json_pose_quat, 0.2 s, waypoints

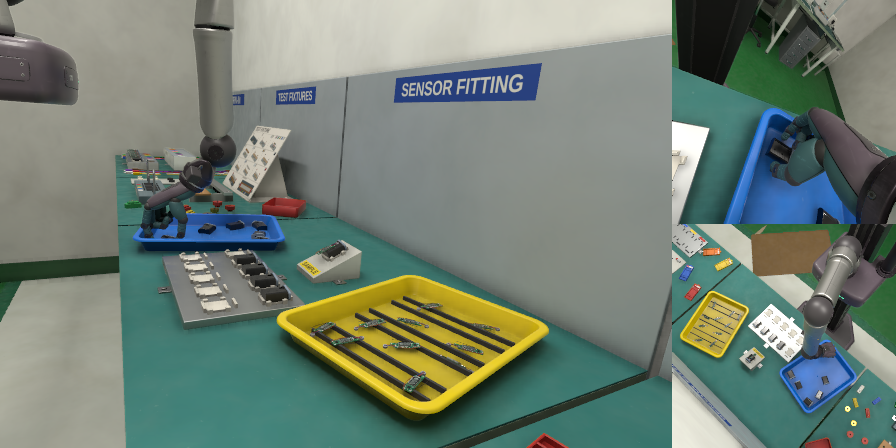R 301 177 818, 2 6 -100, -92 39 1, 24, tips 15 20 124, 15 73 125, 6 43 74, -10 40 66, -21 39 60. Base. Camera 208 -797 1096, 46 86 -23, 89 -46 7
{"arm": {"position": [0.301, 0.177, 0.818], "rotation": [0.024, -0.552, 0.833, 0.021], "gripper": 0.024, "thumb": [0.015, 0.020, 0.124], "index": [0.015, 0.073, 0.125], "middle": [0.006, 0.043, 0.074], "ring": [-0.010, 0.040, 0.066], "little": [-0.021, 0.039, 0.060]}, "base": [0.000, 0.000, 0.000]}

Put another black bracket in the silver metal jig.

{"arm": {"gripper": 0.022, "thumb": [0.015, 0.022, 0.124], "index": [0.015, 0.071, 0.125], "middle": [0.007, 0.043, 0.074], "ring": [-0.011, 0.040, 0.066], "little": [-0.021, 0.038, 0.059]}}
